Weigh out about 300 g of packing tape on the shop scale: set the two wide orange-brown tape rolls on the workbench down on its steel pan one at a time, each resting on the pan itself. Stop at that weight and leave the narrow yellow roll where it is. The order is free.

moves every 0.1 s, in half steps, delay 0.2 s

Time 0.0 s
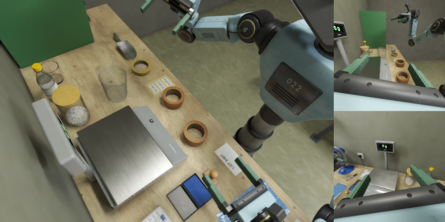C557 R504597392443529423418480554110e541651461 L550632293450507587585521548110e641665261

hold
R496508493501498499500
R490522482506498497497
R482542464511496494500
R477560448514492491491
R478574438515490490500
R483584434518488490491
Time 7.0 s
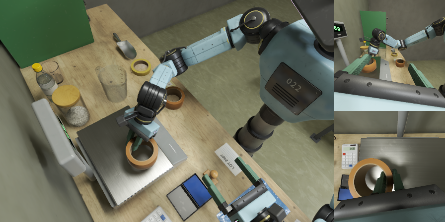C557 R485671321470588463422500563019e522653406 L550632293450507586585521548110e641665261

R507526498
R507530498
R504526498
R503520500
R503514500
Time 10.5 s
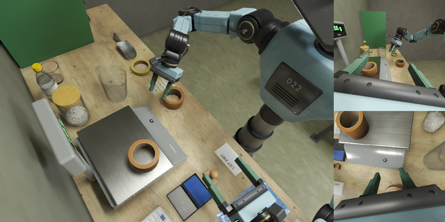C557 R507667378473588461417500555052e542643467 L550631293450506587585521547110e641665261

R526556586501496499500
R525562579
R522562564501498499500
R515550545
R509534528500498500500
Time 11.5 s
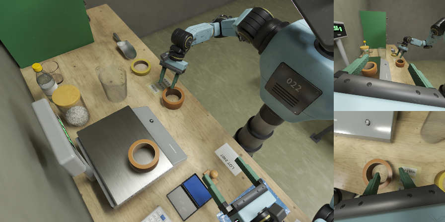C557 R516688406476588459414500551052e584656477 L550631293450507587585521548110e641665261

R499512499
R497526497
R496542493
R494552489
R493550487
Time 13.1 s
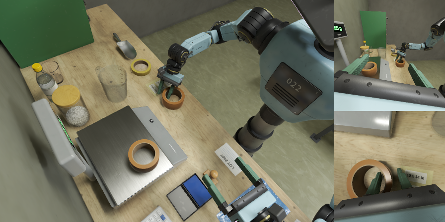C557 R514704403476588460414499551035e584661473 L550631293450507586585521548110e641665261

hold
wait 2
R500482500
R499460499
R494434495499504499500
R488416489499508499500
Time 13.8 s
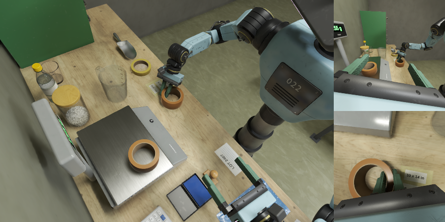C557 R514703403476588460414499551019e584661473 L550632293450507586585521548110e641665261

R478406479500510500500
R469404468501512499500
R456412456501514499500
R446424444500514500500
R439438434499514501500
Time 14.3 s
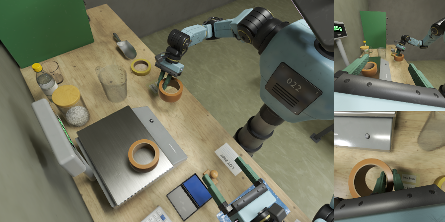C557 R510681398473588462418500557019e570657473 L550631293450506586585521548110e641665261

R434452430499512501500e386436464
R434466430499512499500e400438458
R436476434499512499500e421470441
R434484430499512501500
R431492421499512501500
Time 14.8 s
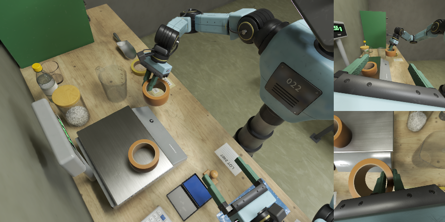C557 R494666382469589466426500567019e539643464 L550631293450507586585521548110e641665261

R427500414499512501500
R427508414499512501500
R433516420499512501500
R441524428499512501500
R455526443499508501500
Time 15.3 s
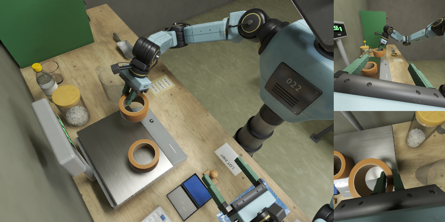C557 R474664362465589470435500576019e524648439 L550632293450507586585521548110e641665261

R469524463499504501500
R484516479500502500500
R495508490
hold
hold
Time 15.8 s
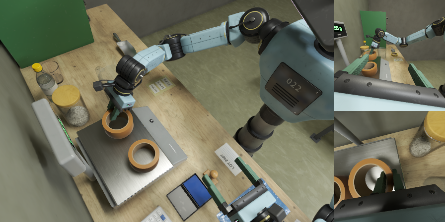C557 R463670350462588473440499580019e521649423 L550632293450507586585521548110e641665261

R503502500
R504514498497500500500
R507528496
R507532496
R506528497
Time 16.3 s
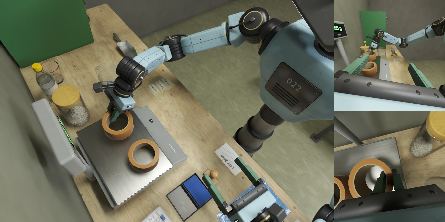C557 R464671349462588472440500580019e521650423 L550631293450506586585521548110e641665261

R503520500
R501516501
hold
R500504500
hold
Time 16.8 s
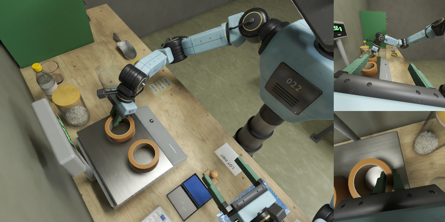C557 R465678349462588472440500580019e523652424 L550631293450507587585521548110e641665261

hold
R500504500501500501533
hold
hold
hold
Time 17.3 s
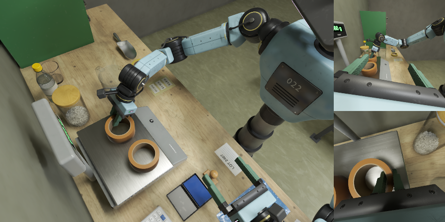C557 R465678349463588472440500580024e523652424 L550631293450506586585521548110e641665261

hold
hold
R501492501
R504476504
R510452510
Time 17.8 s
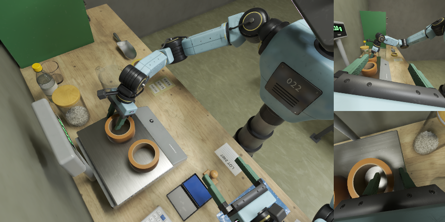C557 R465679349462588472440500580052e523653424 L550631293450507586585521548110e641665261

R519432515e492484506
R530422523
R543420533
R551430540
R554446542e497472547
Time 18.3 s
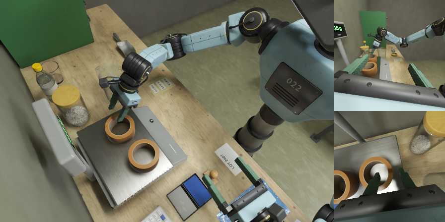C557 R469665352462588472440500580052e521649426 L550631293450506587585521548110e641665261

R548464537e499470548
R536478529e500472541
R523490516e499480527
Re499490513
R501500501
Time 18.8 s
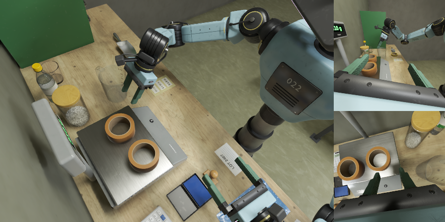C557 R482652361461588472440499580052e521642437 L550631293450506587585521547110e641665261

hold
hold
hold
hold
hold
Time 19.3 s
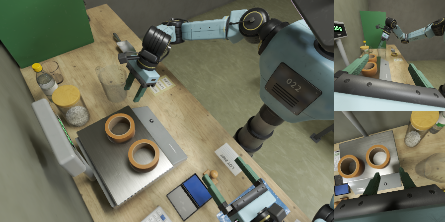C557 R483651362462588472440500580052e521641439 L550631293450506587585521548110e641666261

hold
hold
hold
hold
hold
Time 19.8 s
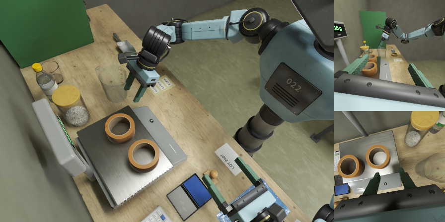C557 R483651362462588472440500580052e521641439 L550631293450507586585521548110e641666261

done
